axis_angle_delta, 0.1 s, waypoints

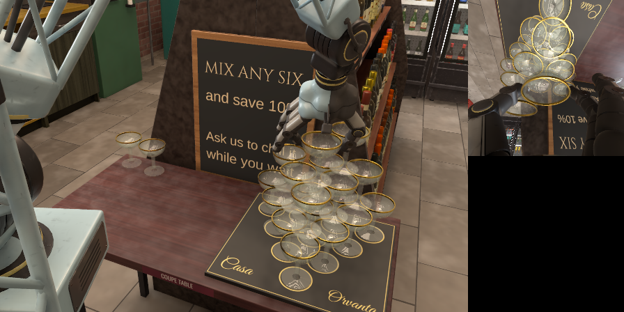R 474 -512 319, 39 -7 -92, 19 98 1, 81, tips 0 -54 176, 30 95 176, 0 50 178, -30 95 176. Base. Camera -348 -346 721, 88 3 -48, 4 -100 2

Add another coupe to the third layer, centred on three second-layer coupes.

position: -0.1 0.0 0.1; rotation: -0.50 -0.41 -0.76 0.2; gripper: 8.5; thumb: 0.0 -0.2 0.0; index: 0.0 0.0 0.0; middle: 0.0 0.3 0.0; ring: 0.0 0.0 0.0
base: 0.1 0.0 0.0
